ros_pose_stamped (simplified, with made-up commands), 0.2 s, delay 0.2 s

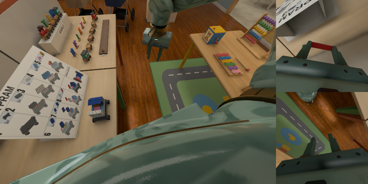R 440 -240 230, 0 0 -100, 66 75 0, 39. L 462 469 238, 0 -4 -100, -56 83 -3, 63. Base. Camera 119 -24 556, 44 -18 -88, -38 -93 0
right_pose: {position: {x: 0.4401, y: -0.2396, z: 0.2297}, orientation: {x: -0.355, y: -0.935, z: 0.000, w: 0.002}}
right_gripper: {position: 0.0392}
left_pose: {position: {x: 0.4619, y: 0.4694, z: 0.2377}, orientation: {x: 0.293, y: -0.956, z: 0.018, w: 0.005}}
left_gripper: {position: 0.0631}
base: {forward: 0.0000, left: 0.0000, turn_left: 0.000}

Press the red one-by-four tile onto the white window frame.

right_pose: {position: {x: 0.4402, y: -0.2397, z: 0.2297}, orientation: {x: -0.355, y: -0.935, z: 0.000, w: 0.002}}
left_pose: {position: {x: 0.4350, y: 0.4039, z: 0.3032}, orientation: {x: 0.211, y: -0.977, z: 0.016, w: 0.003}}
left_gripper: {position: 0.0530}
